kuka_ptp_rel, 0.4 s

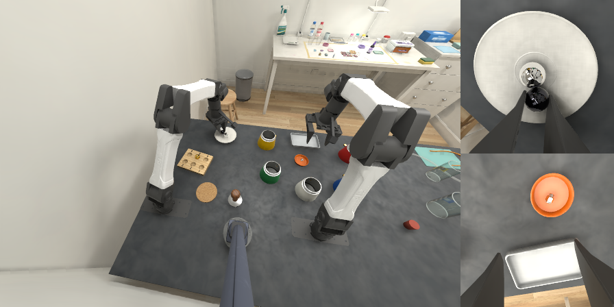R joints 0 24 77 79 89 -1, 395 -296 117, 1 2 -100, -2 100 2, 75. L joints 16 41 69 65 91 61, 475 144 31, 8 -1 -100, -71 70 -7, 24. Camera -88 11 635, 57 9 -81, 16 -99 0

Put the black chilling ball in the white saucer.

L: PTP_REL {A1 0.00, A2 0.31, A3 0.64, A4 -0.76, A5 0.00, A6 0.00}
L: GRIP(20.1)
